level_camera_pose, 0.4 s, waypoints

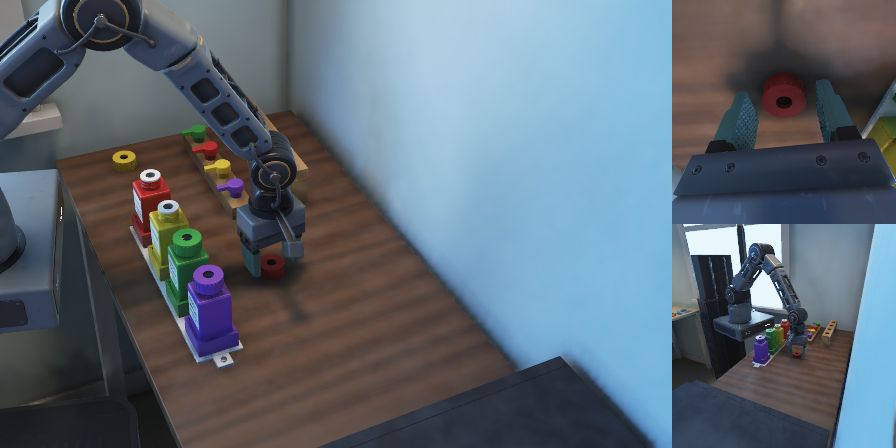R -61 938 1100, 0 100 0, -83 0 -56, 60. Base. Camera 1728, 3 62 79, 100 -5 0
R485735525500600500417500444060 B500500500

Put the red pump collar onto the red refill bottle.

R485738525501600500417500444060
